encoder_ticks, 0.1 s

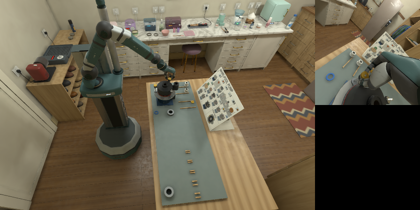R joints -90 26 106 11 0, 48 587 1075, 0 1 -100, 1 100 1, 15, tips 17 26 125, 15 66 126, 6 45 69. Torso joints 720. Base. Camera 985 396 1921, -62 6 -78, 10 99 0
1028,2346,3252,2169,2048,15,17,26,125,15,66,126,6,45,69,720,0,0,2048

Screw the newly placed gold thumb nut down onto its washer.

1028,2346,3252,2169,2049,17,7,25,125,23,67,126,6,45,68,720,0,0,2048
